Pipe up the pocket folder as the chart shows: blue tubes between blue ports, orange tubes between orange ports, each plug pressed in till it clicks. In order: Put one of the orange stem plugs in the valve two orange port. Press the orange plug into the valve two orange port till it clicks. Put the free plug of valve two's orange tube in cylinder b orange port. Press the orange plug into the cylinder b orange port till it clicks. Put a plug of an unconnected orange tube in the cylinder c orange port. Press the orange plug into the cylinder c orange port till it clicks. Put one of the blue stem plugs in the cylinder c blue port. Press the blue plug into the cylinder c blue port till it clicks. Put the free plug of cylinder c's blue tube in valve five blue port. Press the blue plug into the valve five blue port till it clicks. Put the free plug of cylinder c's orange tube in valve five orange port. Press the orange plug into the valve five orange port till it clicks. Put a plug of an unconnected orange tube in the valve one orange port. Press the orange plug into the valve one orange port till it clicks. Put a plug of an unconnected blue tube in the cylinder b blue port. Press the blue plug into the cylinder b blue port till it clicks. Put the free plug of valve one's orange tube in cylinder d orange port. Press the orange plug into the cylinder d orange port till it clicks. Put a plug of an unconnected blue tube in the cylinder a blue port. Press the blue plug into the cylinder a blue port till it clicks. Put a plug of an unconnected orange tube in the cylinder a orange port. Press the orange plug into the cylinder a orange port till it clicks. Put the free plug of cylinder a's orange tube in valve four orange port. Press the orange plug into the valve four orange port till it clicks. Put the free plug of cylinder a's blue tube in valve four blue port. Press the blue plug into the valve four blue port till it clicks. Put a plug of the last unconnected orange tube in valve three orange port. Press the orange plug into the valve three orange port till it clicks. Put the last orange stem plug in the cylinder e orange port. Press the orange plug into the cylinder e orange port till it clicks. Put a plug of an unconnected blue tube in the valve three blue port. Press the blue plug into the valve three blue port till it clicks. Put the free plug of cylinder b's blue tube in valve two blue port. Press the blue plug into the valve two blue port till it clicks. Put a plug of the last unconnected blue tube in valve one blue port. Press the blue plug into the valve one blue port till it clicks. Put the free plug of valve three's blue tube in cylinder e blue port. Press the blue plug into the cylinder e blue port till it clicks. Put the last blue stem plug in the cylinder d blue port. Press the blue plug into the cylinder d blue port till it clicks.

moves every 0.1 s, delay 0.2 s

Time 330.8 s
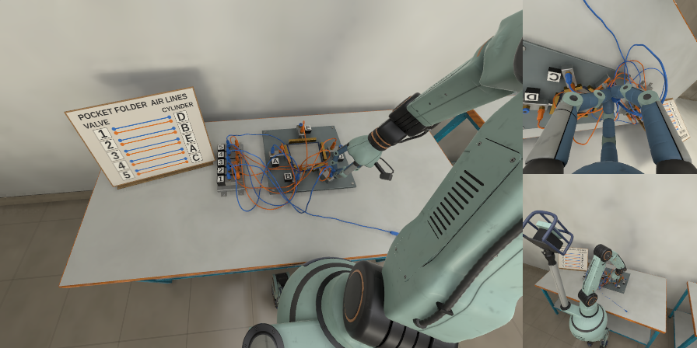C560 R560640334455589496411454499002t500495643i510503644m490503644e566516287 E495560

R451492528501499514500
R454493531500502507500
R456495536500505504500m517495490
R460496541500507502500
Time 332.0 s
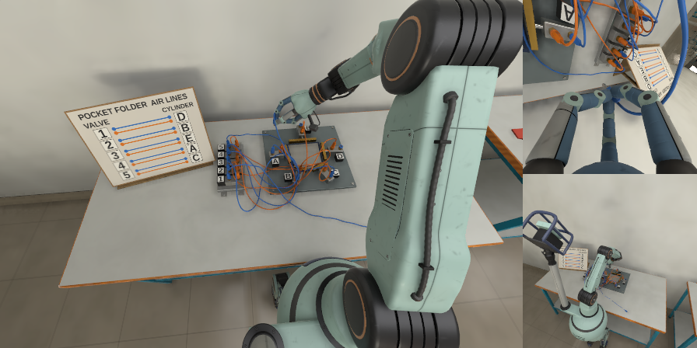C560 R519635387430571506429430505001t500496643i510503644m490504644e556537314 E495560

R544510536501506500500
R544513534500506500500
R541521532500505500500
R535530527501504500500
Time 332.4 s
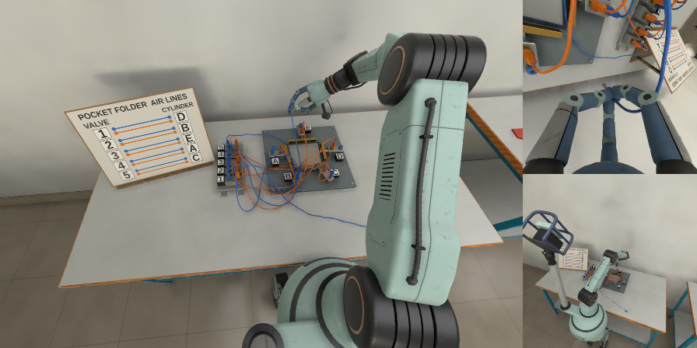C560 R536638404430571512430429511001t500496643i510503644m490504644e565550323 E495560

R522538517
R510543508
R502538502
R500529500
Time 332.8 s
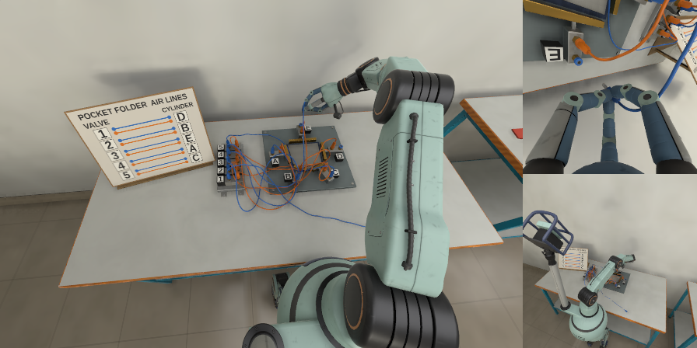C560 R551651415431571516431429514001t500496643i510503644m490504644e573569329 E495560

R499515500
hold
R500500500
hold
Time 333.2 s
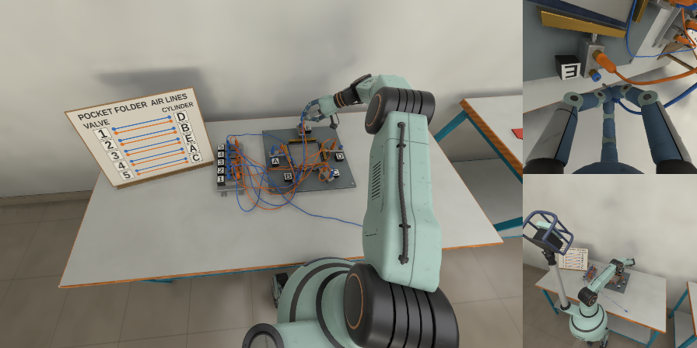C560 R552663416431570516431429514001t500496643i510503644m490504644e574578331 E495560

hold
R503504498498500500500
R505508497497500500500
R503507499
R499504501499500500500t500508496i483492490m517492490
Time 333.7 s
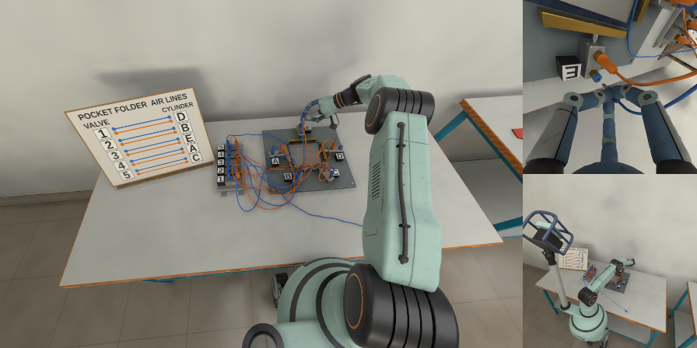C560 R552664415431571516431429515001t500496643i510503644m490504644e574579332 E495560

R497504502
R497504503
R499502501t500509495i482492489m518492489
R501502498
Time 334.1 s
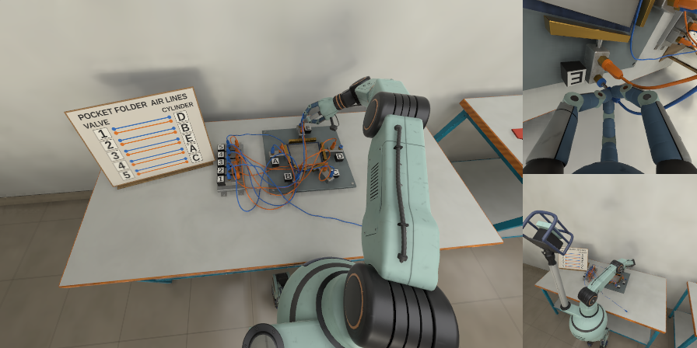C560 R553666415431571514431430516001t500496643i510503645m490503644e574582332 E495560

R501503499
R500504501
R499505501
R499506500
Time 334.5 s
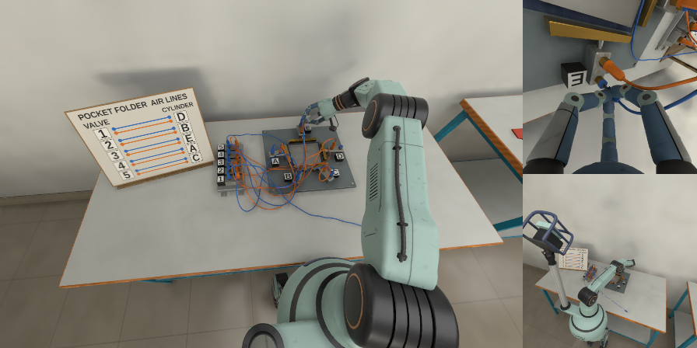C560 R553667416431571514431429516001t500496643i510503645m490503645e574583332 E495560

R500505500
hold
hold
R499504500t500511493i478490486m521490486
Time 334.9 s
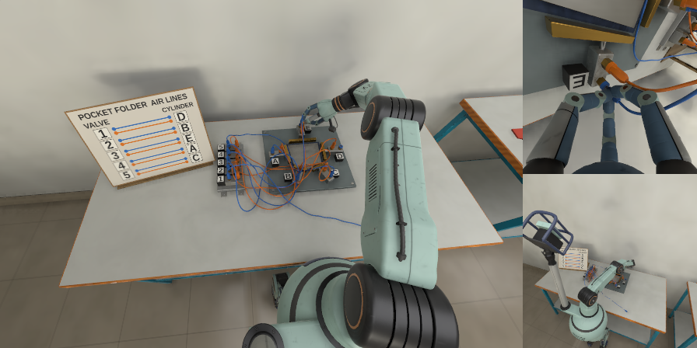C560 R552669416431571514431429516001t500496643i510503645m490504645e574585333 E495560

R499505500t500514490i474488481m525487481
R499504500499500497500t500508494i481491487m519491487
R499501500498500493500t500495501i494499497m506498497
R497497500497500483500t500486504i504504501m496504501
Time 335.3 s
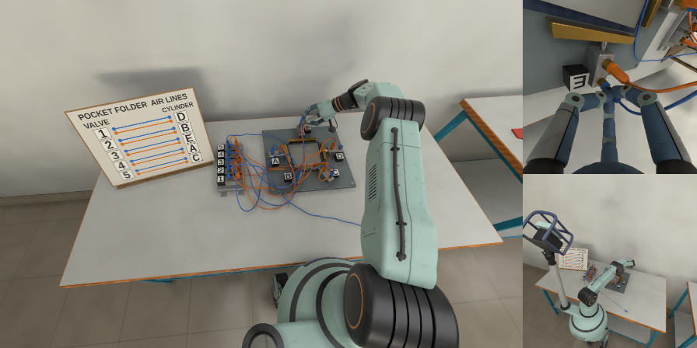C560 R552669416431571514431430517000t500497642i510504645m490504645e574585333 E495560

R495492500495500473500t500486504i506506502m494505502
R492486500494500466500i506507502m494506502
R490484501493500464500t500498501m497505502
R490486502494500466500i502503501
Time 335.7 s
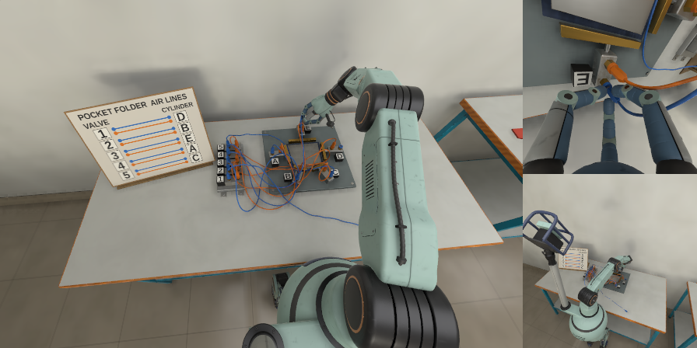C560 R552667416454589509414454520014t500485646i513506646m486506646e567577332 E495560

R492490503496500471500t500505500i497498500m504498500
R495493502497500482500t500505500i496497500m505496499
Rt500505500i496497500m505496499
Rt500505500i496497500m505497500
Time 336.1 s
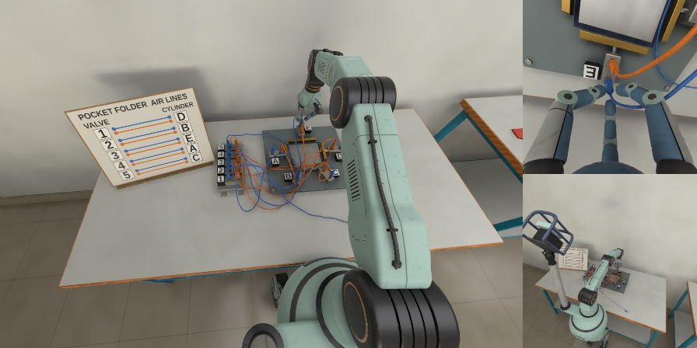C560 R550662416497600501403497522017t500486646i515509647m486509647e552572333 E495560

Rt500505500i495497500m504497500
Rt500505500i495497500m504497500
Rt500505500i495497500m505497500
Rt500505500i495497500m505497500
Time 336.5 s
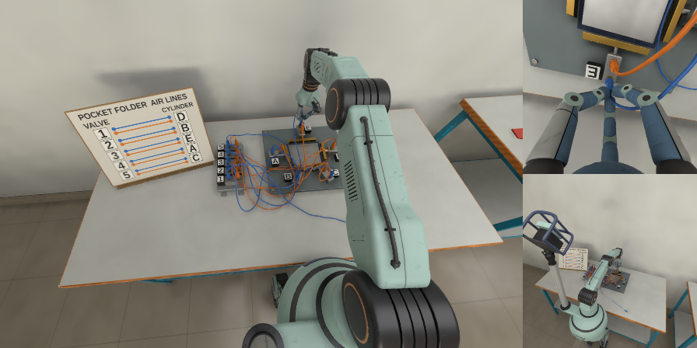C560 R550662416500600500403500523004t500492647i510506647m491505647e550573333 E495560

Rt500506499i494497499m506497499
Rt500503499i493496499m502499499
Rt500504498i495497498m505497498
Rt500514492i483490489m517490489
Rt500524485i473484477m529484478
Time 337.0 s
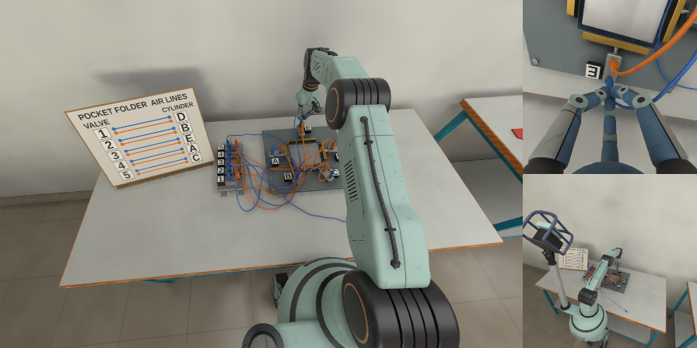C560 R550662416500600500403500523001t500493649i507504649m491505649e550573333 E495560

Rt500530479i466481468m536480468
R500502500
R501506500
R501510500i469481470
R501512500
R501513500i470481471m534480470
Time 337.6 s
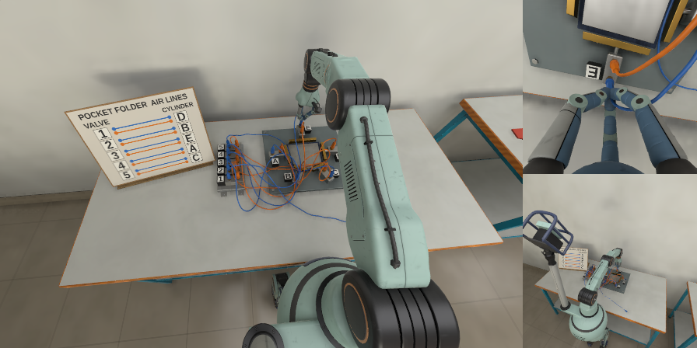C560 R550663417500600500403500523000t500495647i504504647m492505648e550574334 E495560

R500511500t500525483i473483475m531481474
Rt500521487i477485481m527484480
Rt500517490i482488486m522487485
Rt500513493i487491491m517489490
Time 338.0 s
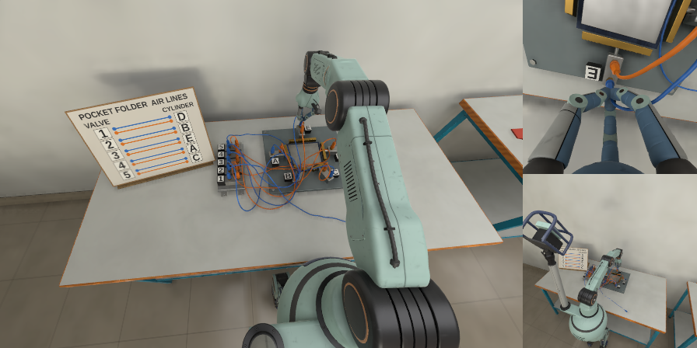C560 R550664417500600501403500523000t500494647i504504647m492505648e550575334 E495560

R500509500t500511495i490493493m514491492
R500504500t500504497i496496496m508495495
R500498500t500491499i507503499m496502498
R500494500t500483499i515508499m488506499
R500489500t500482500i516509500m486508500
R500479500t500488500i513508500m488507500
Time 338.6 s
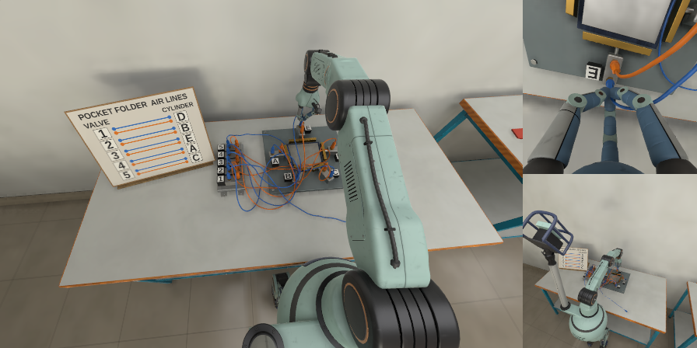C560 R550663416500600500403500523000t500493647i506504647m492505647e550574333 E495560

R500472500i506504500m495503500
R500469499t500499500i502501500
R501468498
R506473489500500499500
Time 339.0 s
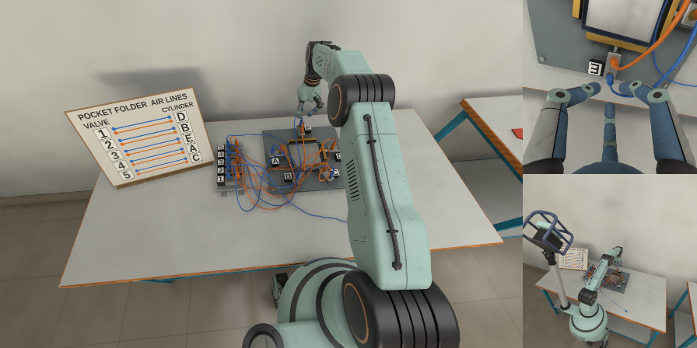C560 R550655416500600500403500523033t500476647i521512646m479512646e550570332 E495560

R512479478499500498500i499500500
R519487463499500496500
R524494451498500494500
R527498445498500493500
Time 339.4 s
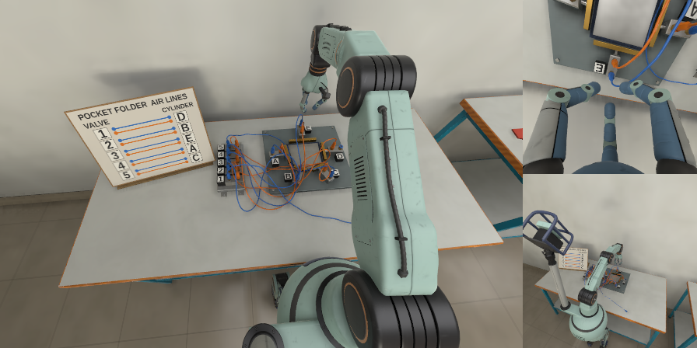C560 R553643411501600500403501523033t500475647i522512646m479512646e551557327 E495560

R528501445497501491500
R529501445497501490500
R529502444497501489500
R528502443496501489500
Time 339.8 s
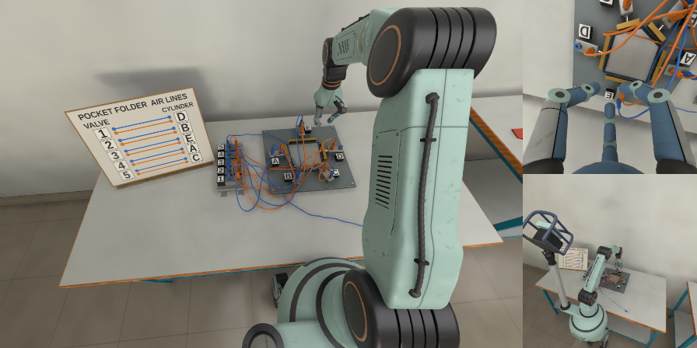C560 R564641389512599498403512523033t500475647i521512646m479512646e553536314 E495560

R528503444496501488500
R528503446496501487500
R528503445496501487500
R529504444496502487500
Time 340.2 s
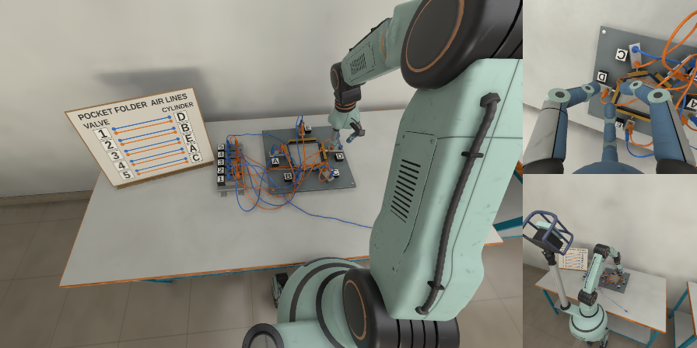C560 R576642364527596493407528523033t500475647i521512646m479512646e554525302 E495560

R528506445496502488500
R529510445496501488500
R528514448497501488500
R527520448497501488500
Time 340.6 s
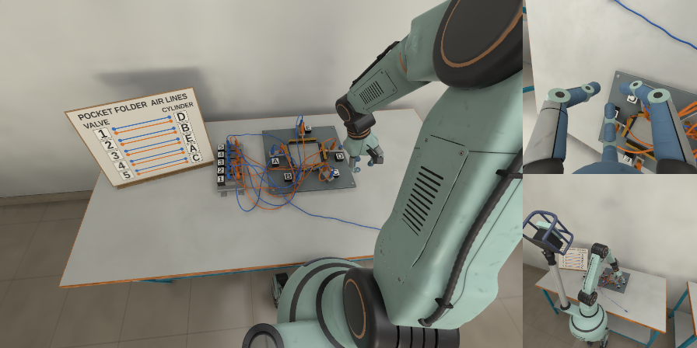C560 R588644339544589488414545523033t500475647i521512646m479512646e555518293 E495560

R526526451497501488500
R525532454497501489500
R524536456497501491500
R523538461498501492500
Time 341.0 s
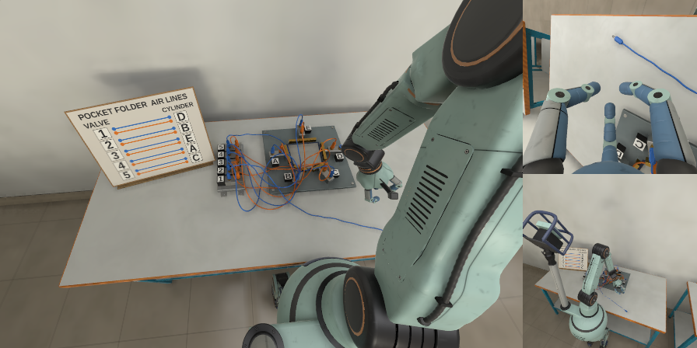C560 R600652315558580484423560521033t500475647i521512646m479512646e557520296 E495560

R522539467499501493500
R518538476499500496500
R514533486
R508520494500500499500
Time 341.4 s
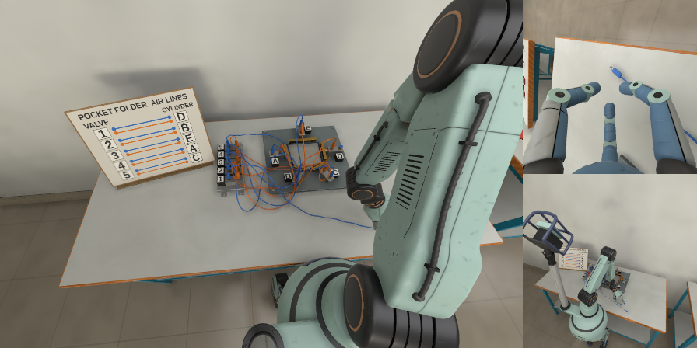C560 R610668297567572480431570520033t500475647i521512646m479512646e566536312 E495560

hold
hold
hold
R509506501
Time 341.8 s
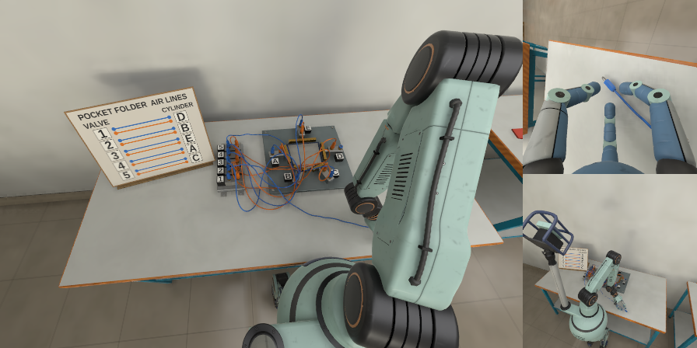C560 R614677293568571480432571520033t500475647i521512646m479512646e572547319 E495560

R518512501
R518514499
R512511498t500506500i496497500m505497500
R507508498t500512500i491494500m510494500
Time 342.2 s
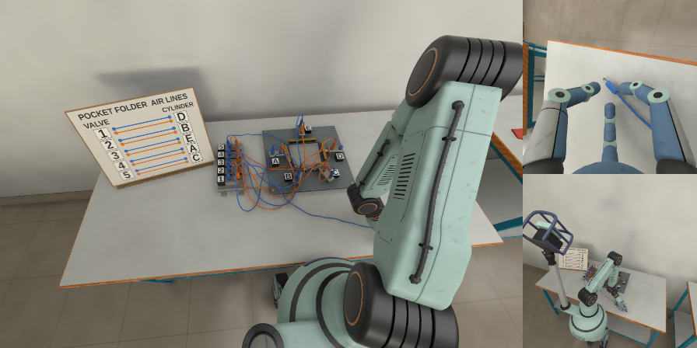C560 R618680294568571480432571520033t500475647i521512646m479512646e576549319 E495560

R504506499t500512500i491494500m510494500
R501505500t500503499i497498499m503498499
R500504500t500507496i490495495m510495495
Rt500512494i484493491m515493491
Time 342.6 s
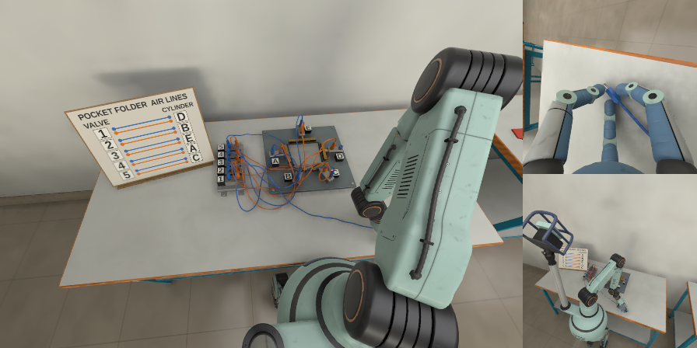C560 R622684293568571480432571520016t500485647i515508646m486508647e581554320 E495560

Rt500515493i480491489m519491489
hold
Rm517494490
Ri484495491
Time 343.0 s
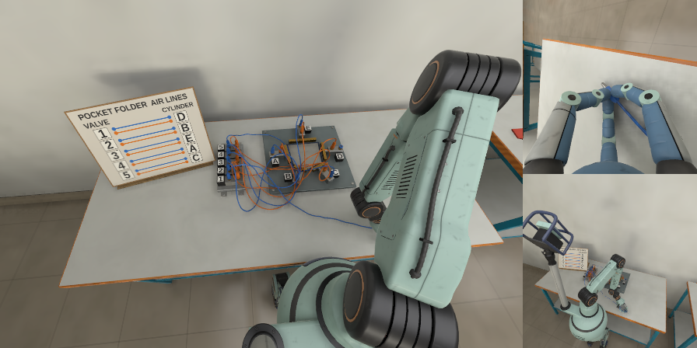C560 R622685293568571480432571520003t500493643i511503644m490502644e581555320 E495560

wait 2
R499490501
R496477503500500501500
R487466507501500504500t500506496m517495490
R478460511501499507500t500507496
